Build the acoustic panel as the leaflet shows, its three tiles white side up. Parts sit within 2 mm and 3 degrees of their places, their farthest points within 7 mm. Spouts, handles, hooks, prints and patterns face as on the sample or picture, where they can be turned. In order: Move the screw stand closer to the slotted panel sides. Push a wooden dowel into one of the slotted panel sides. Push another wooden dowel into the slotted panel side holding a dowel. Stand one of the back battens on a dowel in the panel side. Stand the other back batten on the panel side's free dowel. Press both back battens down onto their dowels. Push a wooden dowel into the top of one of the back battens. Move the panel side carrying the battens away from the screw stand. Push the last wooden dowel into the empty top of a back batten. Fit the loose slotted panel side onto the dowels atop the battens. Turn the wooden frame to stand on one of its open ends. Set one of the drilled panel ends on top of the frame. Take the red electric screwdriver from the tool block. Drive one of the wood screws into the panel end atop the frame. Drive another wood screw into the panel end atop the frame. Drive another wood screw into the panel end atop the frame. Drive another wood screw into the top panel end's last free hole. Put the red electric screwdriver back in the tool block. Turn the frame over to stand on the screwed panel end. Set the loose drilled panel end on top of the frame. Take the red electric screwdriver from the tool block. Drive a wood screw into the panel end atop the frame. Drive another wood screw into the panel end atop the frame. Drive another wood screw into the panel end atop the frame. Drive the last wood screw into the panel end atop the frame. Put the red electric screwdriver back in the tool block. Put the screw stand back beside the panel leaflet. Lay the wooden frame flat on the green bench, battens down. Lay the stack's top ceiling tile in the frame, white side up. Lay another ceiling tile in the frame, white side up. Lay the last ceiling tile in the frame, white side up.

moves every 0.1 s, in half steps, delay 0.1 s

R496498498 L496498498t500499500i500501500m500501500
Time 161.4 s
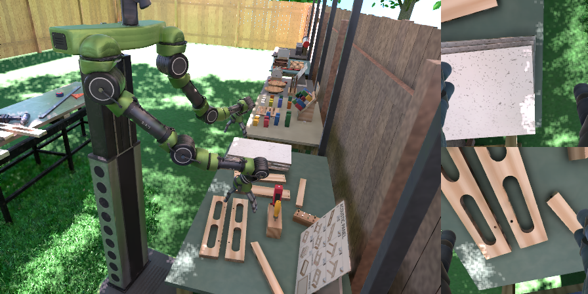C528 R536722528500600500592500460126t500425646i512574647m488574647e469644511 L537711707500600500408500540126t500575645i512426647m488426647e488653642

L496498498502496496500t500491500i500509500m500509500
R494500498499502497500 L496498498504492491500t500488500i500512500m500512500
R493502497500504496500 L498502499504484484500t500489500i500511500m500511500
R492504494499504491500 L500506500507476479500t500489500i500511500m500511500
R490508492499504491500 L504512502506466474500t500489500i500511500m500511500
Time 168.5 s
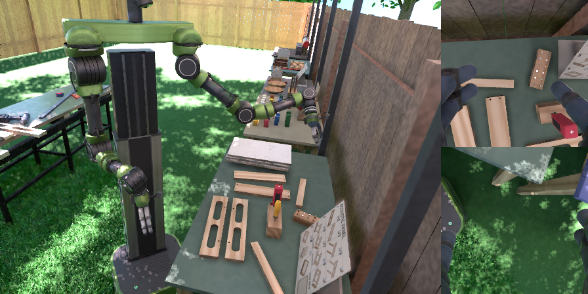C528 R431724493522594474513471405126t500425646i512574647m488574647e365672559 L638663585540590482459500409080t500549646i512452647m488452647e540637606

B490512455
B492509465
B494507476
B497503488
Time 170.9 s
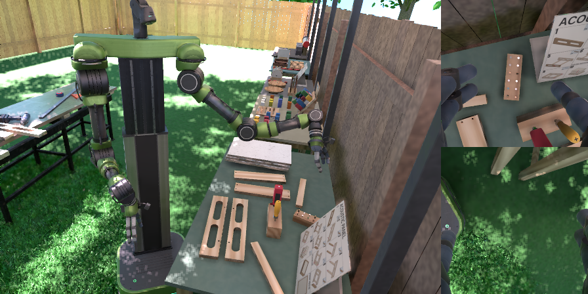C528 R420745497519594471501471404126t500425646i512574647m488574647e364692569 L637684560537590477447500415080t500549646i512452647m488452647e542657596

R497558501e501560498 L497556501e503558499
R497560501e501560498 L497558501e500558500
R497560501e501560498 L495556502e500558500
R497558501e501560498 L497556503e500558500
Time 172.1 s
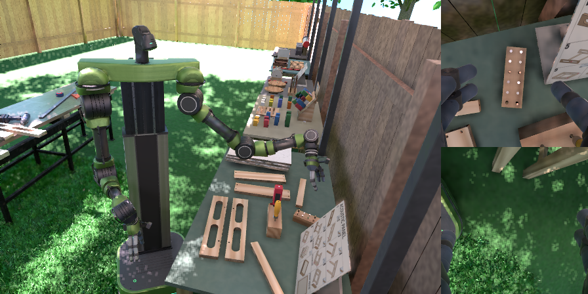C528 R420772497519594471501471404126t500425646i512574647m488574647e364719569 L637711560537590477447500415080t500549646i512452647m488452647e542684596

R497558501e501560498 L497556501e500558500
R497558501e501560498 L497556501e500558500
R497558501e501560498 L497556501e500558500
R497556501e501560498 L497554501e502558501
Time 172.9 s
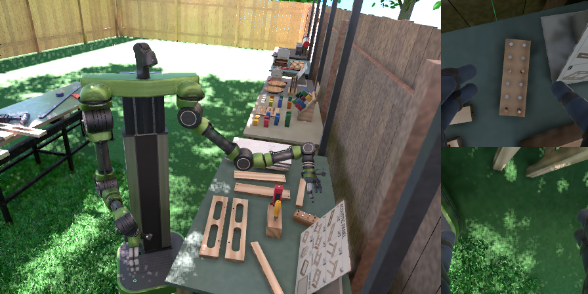C528 R420790497519594471501471404126t500425646i512574647m488574647e364737569 L637729561537590477447500415080t500549646i512452647m488452647e542702596

R499556502e501560498 L497554501e503558499
R497552501e501560498 L497550501e503556499
R497544501e501556498 L497542501e504552500
R497532501e501544498 L497530501e503540499
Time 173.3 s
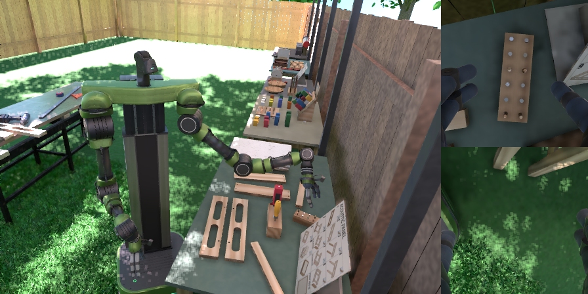C528 R420798497519594471501471404126t500425646i512574647m488574647e364746569 L637737561537590477447500415080t500549646i512452647m488452647e542711596

R497522501e501530498 L497520501e503526499
L497508501
hold
hold
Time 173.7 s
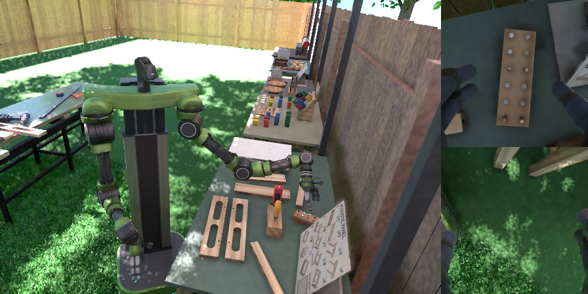C528 R420802497519594471501471404126t500425646i512574647m488574647e364750569 L637740561537590477447500415080t500549646i512452647m488452647e543714596

hold
L499518493
L501538487
L500564485
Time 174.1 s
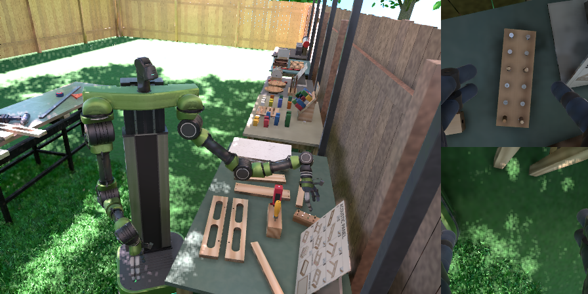C528 R420802497519594471501471404126t500425646i512574647m488574647e364750569 L637743559537590477447500415080t500549646i512452647m488452647e542714595

L500582489
L499580493
L499568497
L498542499
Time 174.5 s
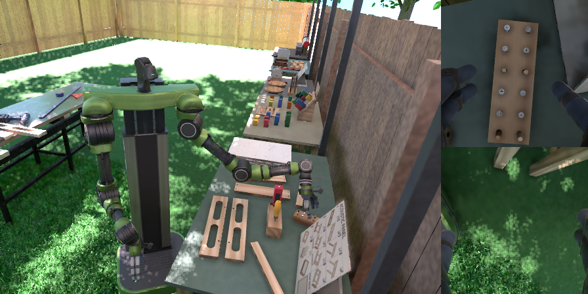C528 R420802497519594471501471404126t500425646i512574647m488574647e364750569 L638754558537590477447500415080t500549646i512452647m488452647e541716595

L497522501
hold
hold
hold
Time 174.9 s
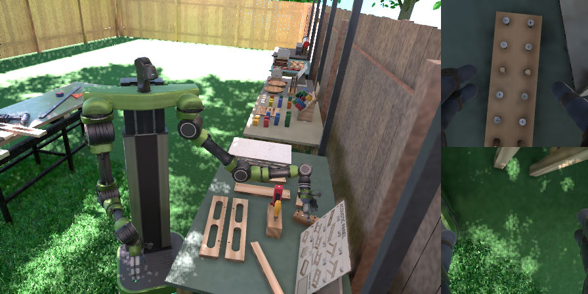C528 R420802497519594471501471404126t500425646i512574647m488574647e364750569 L638757558537590477447500415080t500549646i512452647m488452647e540717595

hold
hold
hold
L498498499
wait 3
L497512501
L497526501499500502500
L497540501
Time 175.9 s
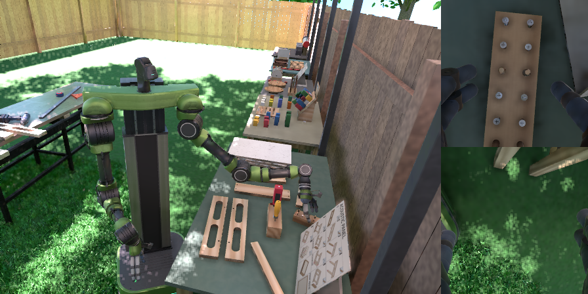C528 R420802497519594471501471404126t500425646i512574647m488574647e364750569 L638759558537590477447500415080t500549646i512452647m488452647e540717595

L497546501
L497546501
L497542501
L497528501
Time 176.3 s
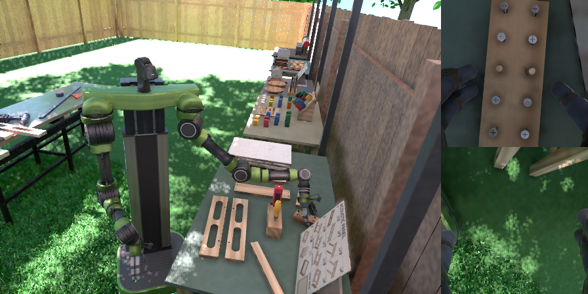C528 R420802497519594471501471404126t500425646i512574647m488574647e364750569 L638767558537590477447500415080t500549646i512452647m488452647e540717595

hold
L497504501
hold
hold
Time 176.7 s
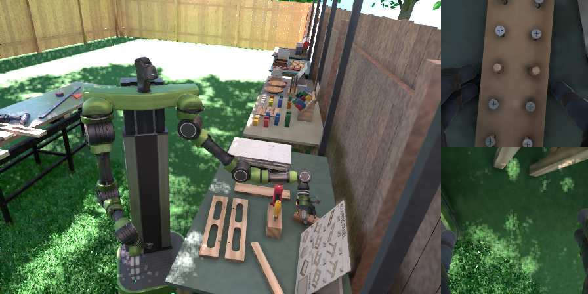C528 R420802497519594471501471404126t500425646i512574647m488574647e364750569 L638768558537590477447500415080t500549646i512452647m488452647e540717595

hold
Lt500493500i500508500m500508500
Lt500489500i500511500m500511500
Lt500489500i500511500m500511500
Lt500489500i500510500m500510500
Lt500489498i500509499m500509499
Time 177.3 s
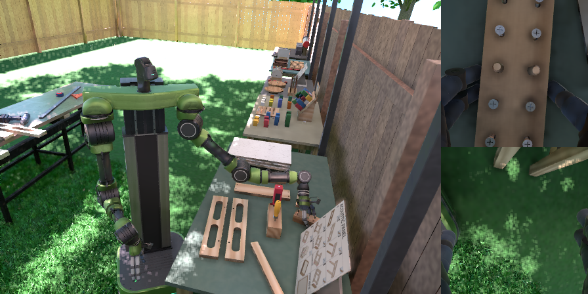C528 R420802497519594471501471404126t500425646i512574647m488574647e364750569 L638768558537590477447500415060t500539646i512462647m488462647e540717595

Lt500475493i500520496m500520496
Lt500460483i500532490m500532490
Lt500460482i500533489m500533489
Lt500461483i500535489m500535489
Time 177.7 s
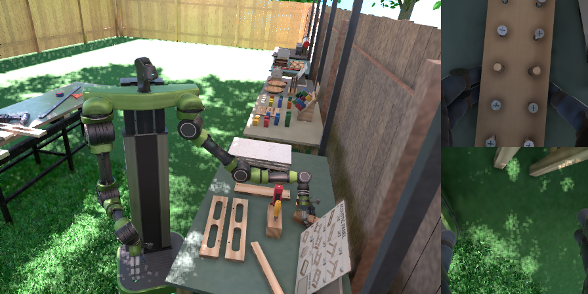C528 R420802497519594471501471404126t500425646i512574647m488574647e364750569 L638768558537590477447500415053t500534645i512464647m488464647e540717595

Lt500464486i500534490m500534490
Lt500466488i500532491m500532491
Lt500467488i500531491m500531491
Lt500468489i500530492m500530492
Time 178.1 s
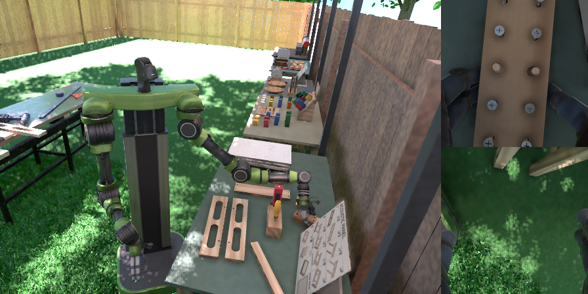C528 R420802497519594471501471404126t500425646i512574647m488574647e364750569 L638768558537590477447500415053t500534644i512464647m488464647e540717595

hold
hold
Lt500469490i500529492m500529492
hold
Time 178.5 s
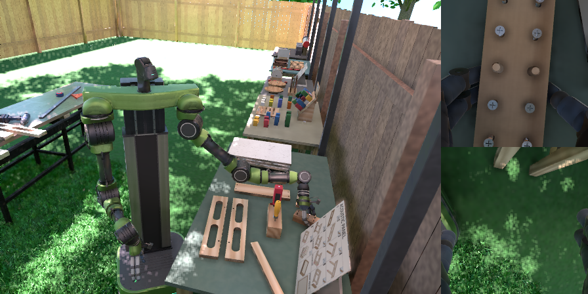C528 R420802497519594471501471404126t500425646i512574647m488574647e364750569 L638768558537590477447500415053t500534644i512464647m488464647e540717595

hold
L497494501
hold
hold
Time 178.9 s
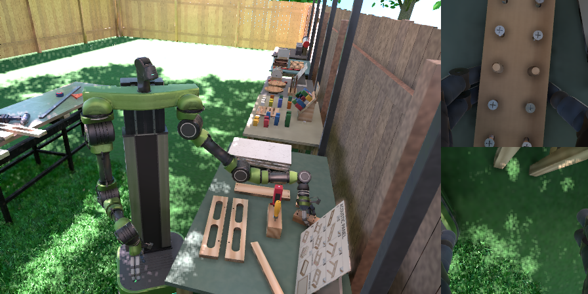C528 R420802497519594471501471404126t500425646i512574647m488574647e364750569 L638768558537590477447500415053t500534644i512464647m488464647e540717595

L496478505
L492462510500498500500
L484452524500496500500
L474456537500492500500
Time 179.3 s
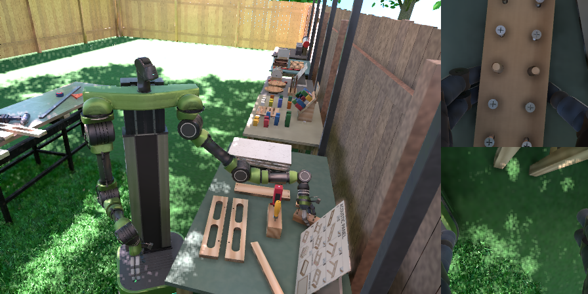C528 R420802497519594471501471404126t500425646i512574647m488574647e364750569 L637766558537590477447500415053t500534644i512464647m488464647e540718595

L466464551500490500500
L460474559500488500500
L459482563500486500500
L459486563500486500500
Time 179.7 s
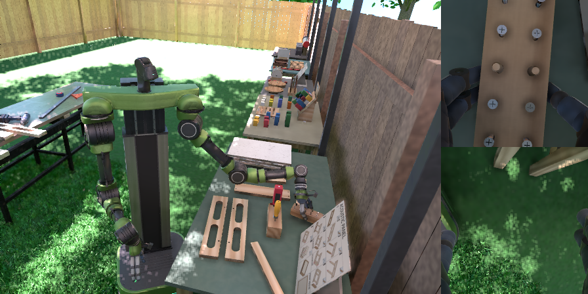C528 R420802497519594471501471404126t500425646i512574647m488574647e364750569 L633761566538590479452500412053t500534644i512464647m488464647e534724599

L459488563500486500500
L460488561500486500500
L464490556500486500500
L469490550500488500500
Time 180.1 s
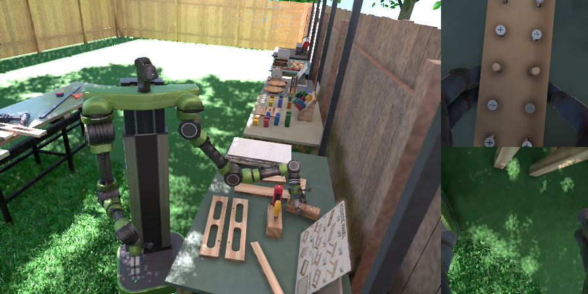C528 R420802497519594471501471404126t500425646i512574647m488574647e364750569 L627760575539590482458500409053t500534644i512464647m488464647e528729602

L477492534
hold
hold
hold
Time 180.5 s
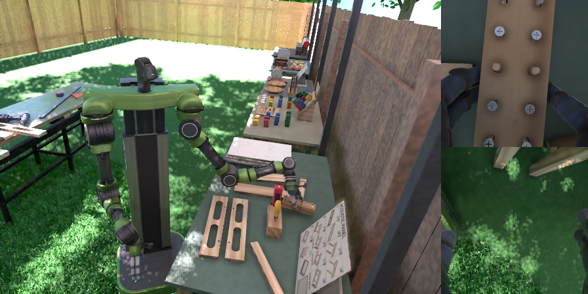C528 R420802497519594471501471404126t500425646i512574647m488574647e364750569 L624759580540590483462500407053t500534644i512464647m488464647e525731604

hold
hold
hold
R497496501
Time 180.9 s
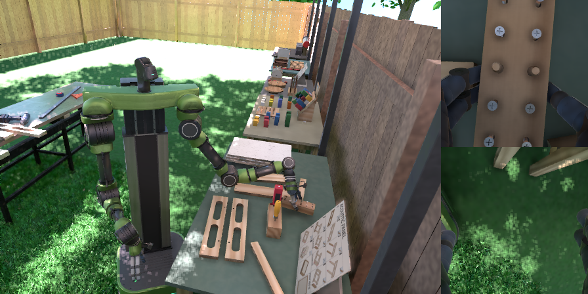C528 R420802497519594471501471404126t500425646i512574647m488574647e364750569 L624759580540590483462500407053t500534644i512464647m488464647e525731604

R499494502 L497496501
R499486502e501488498 Le498490499
R499480502e501478498 Le496482500
R498472499e501468498 Le494474500
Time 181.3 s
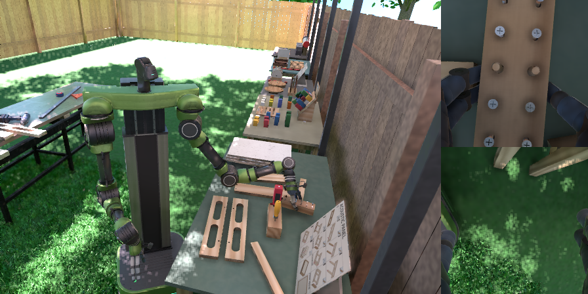C528 R420801497519594471501471404126t500425646i512574647m488574647e364749569 L624759580540590483462500407053t500534644i512464647m488464647e525730604

R497466501e501462498 Le494468500
R497458501e501458498 Le492464499
R497452501e500452500 L497496501e492458499
R497448501e501446498 Le492452499
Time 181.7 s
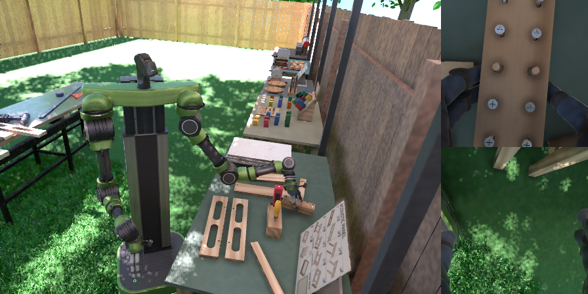C528 R420796497519594471501471404126t500425646i512574647m488574647e364743569 L624759580540590484462500407053t500534644i512464647m488464647e524725604

R497444501e501442498 Le492448499
R497440501e501440498 Le494446500
R497438501e501440498 Le494444500
R497438501e501440498 Le496444500
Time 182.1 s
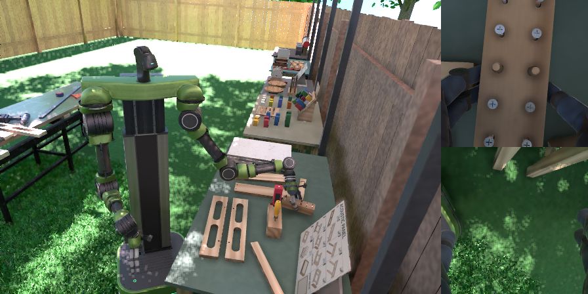C528 R420786497519594471501471404126t500425646i512574647m488574647e364734569 L624759580540590483462500407053t500534644i512464647m488464647e523718604

R497438501e501440498 Le496442500
R497440501e501440498 Le498442499
R497442501e501440498 Le500440500
R497446501e501444498 Le500444500
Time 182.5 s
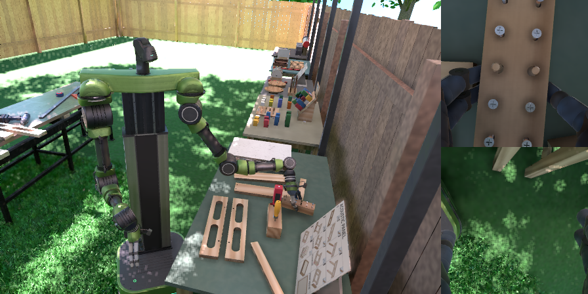C528 R420778497519594471501471404126t500425646i512574647m488574647e364725569 L624760580540590483462500407053t500534644i512464647m488464647e522709604

R497452501e501450498 L497494501e502448501
R497458501e501458498 Le502456501
R497464501e501464498 L497492501e502462501
R499472502e501472498 Le504470500
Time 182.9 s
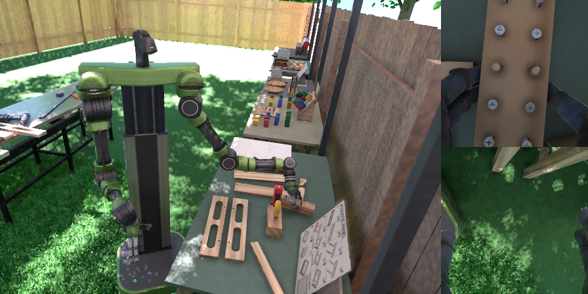C528 R420771497519594471501471404126t500425646i512574647m488574647e364718569 L624760580540590483462500407053t500534644i512464647m488464647e522702604

R499480502e501480498
R497488501
R497492501
hold
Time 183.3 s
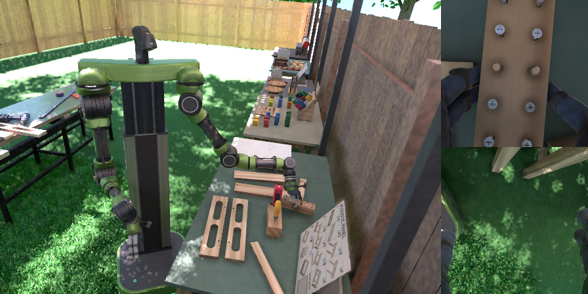C528 R420768497519594471501471404126t500425646i512574647m488574647e364716569 L624759580540590483462500407053t500534644i512464647m488464647e523699604

hold
hold
L482492518501494498500
L465490538503486497500
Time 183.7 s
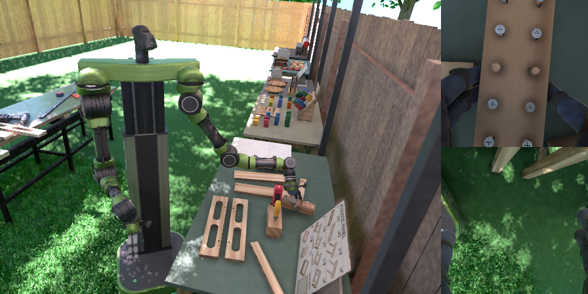C528 R420768497519594471501471404126t500425646i512574647m488574647e364716569 L624759580540590484463500407053t500534644i512464647m488464647e522699604

L445488560503478497500
L433484574506470496500
L422486580506466496500
L415486580505462498500
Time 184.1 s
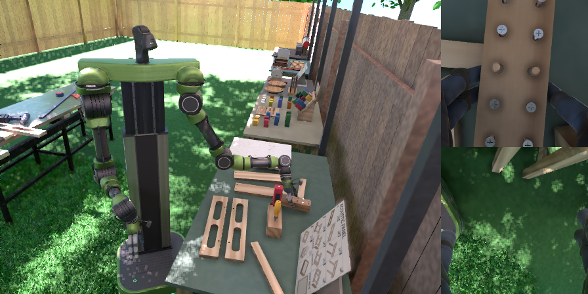C528 R420768497519594471501471404126t500425646i512574647m488574647e364716569 L615758590543590491475503403053t500534644i512464647m488464647e509707605

L407490574505458498500
L401492567503454499500t500470491
L397494561503452499500
L394494558500452500500
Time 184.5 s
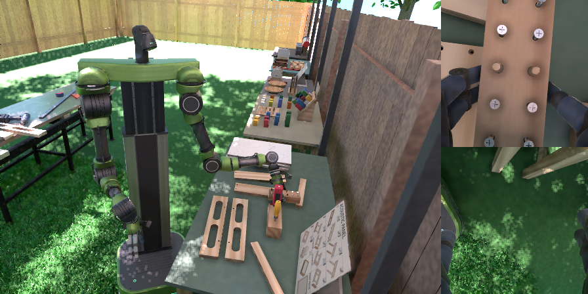C528 R420768497519594471501471404126t500425646i512574647m488574647e364716569 L603757600544590502494505400053t500534645i512464647m488464647e492713605

L394496558500450500500
L395496556500450500500
L395496556500450500500
L395496556500450500500
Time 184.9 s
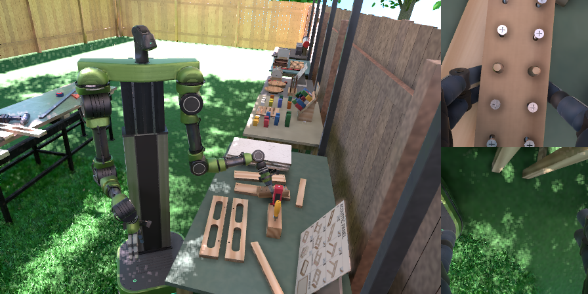C528 R420768497519594471501471404126t500425646i512574647m488574647e364716569 L588757609542590513520505402053t500535645i512464647m488464647e474716603

L394496553500450500500
L392496553500448500500
L390498547500448500500
L389498543500448500500
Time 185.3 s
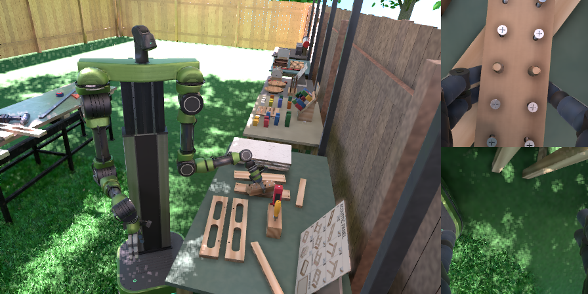C528 R420768497519594471501471404126t500425646i512574647m488574647e364716569 L570757618536590524548504412053t500535645i512464647m488464647e458715599

L387498538500448500500
L388500536500446500500
L387500533502446501500
L387500533502446501500
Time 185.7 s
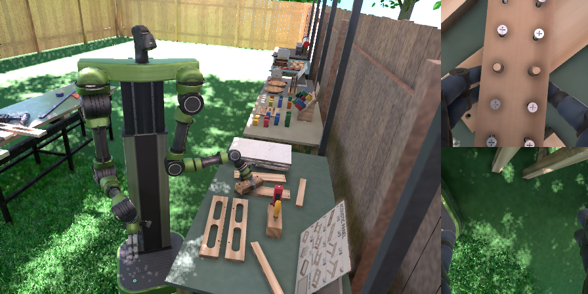C528 R420768497519594471501471404126t500425646i512574647m488574647e364716569 L555758623529590532568504426053t500535645i512464647m488464647e442712595

L387500533502446501500
L387500533500446500500
L387500533500446500500
L389502534500448500500
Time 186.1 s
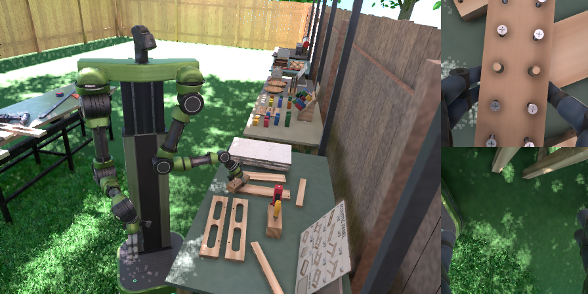C528 R420768497519594471501471404126t500425646i512574647m488574647e364716569 L538758628519590539585505448053t500535645i512464647m488464647e429706589

L393512534500450500500
L403524531502454501500
L428538522502466501500
L455546514502478501500
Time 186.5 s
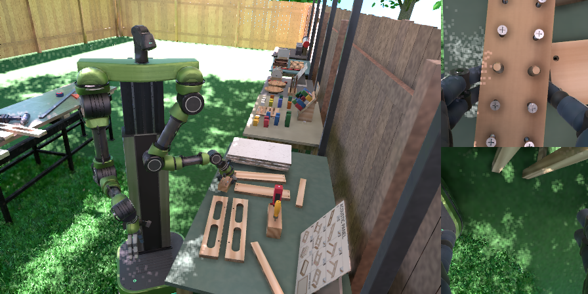C528 R419768497519594471501471404126t500425646i512574647m488574647e364716569 L521761633507590543596505474053t500535645i512464647m488464647e420700583

L477546508
L491538505
L497524503
hold
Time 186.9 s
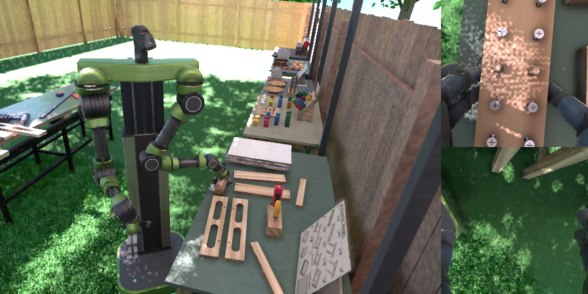C528 R419768497519594471501471404126t500425646i512574647m488574647e364716569 L518767634505590543598505478053t500535645i512464647m488464647e420699582

hold
hold
L499502502t500476494i500522494m500522494
Lt500492499i500508499m500508499
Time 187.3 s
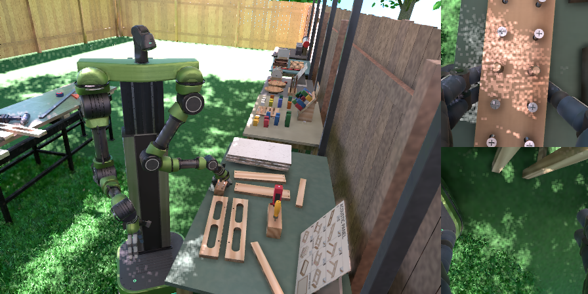C528 R419768497519594471501471404126t500425646i512574647m488574647e364716569 L518768634505590544598505478053t500535645i512464647m488464647e420699582

L499502502t500501500i500499500m500499500
Lt500502500i500498500m500498500
Lt500503500i500497500m500497500
Lt500504500i500496500m500496500
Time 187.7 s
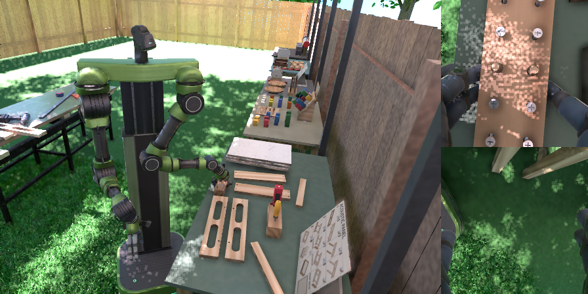C528 R419768497519594471501471404126t500425646i512574647m488574647e364716569 L518768634505590543598505478059t500538645i512461647m488461647e420699582

Lt500511500i500491500m500491500
Lt500509501i500493500m500493500
Li500496500
Lm500499500
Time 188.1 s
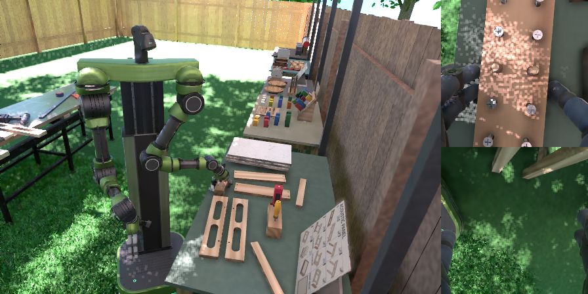C528 R419768497519594471501471404126t500425646i512574647m488574647e364716569 L518768634505590544598505478075t500546645i512454647m488455647e420699582

hold
hold
hold
hold
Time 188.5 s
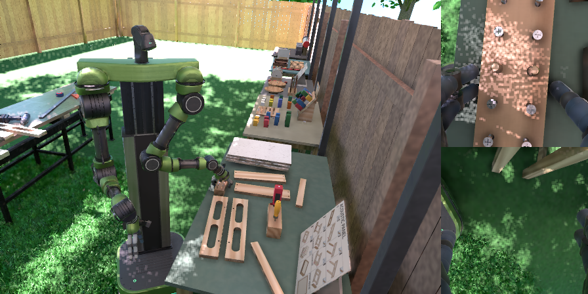C528 R419768497519594471501471404126t500425646i512574647m488574647e364716569 L518768634505590544598505478076t500548646i512454647m488454647e420699582

L502502501
L502504501
hold
hold
hold
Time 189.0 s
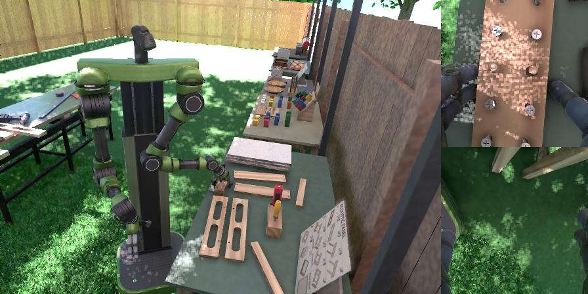C528 R419768497519594471501471404126t500425646i512574647m488574647e364716569 L518769634505590544598505478076t500548646i512454647m488454647e420700583

hold
L499478502
L499454502
L499428502
L499416502
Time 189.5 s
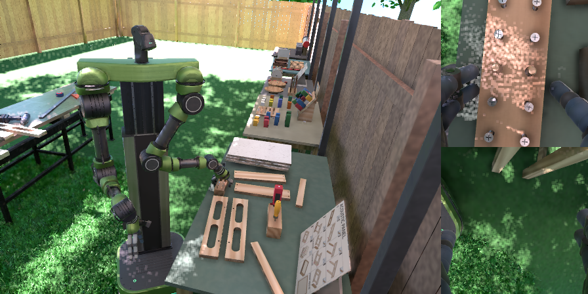C528 R419768497519594471501471404126t500425646i512574647m488574647e364716569 L518764634505590543597505478076t500548646i512454647m488454647e419699582

L499432502
L499458502
hold
hold
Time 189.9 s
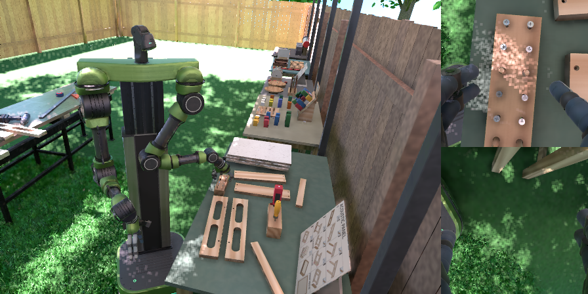C528 R419768497519594471501471404126t500425646i512574647m488574647e364716569 L518756634505590543598505478076t500548646i512454647m488454647e418698582

hold
hold
L502488486490506509500t500496500i500504500m500504500
L503480471478510517500t500488500i500512500m500512500
L505476457469514524500
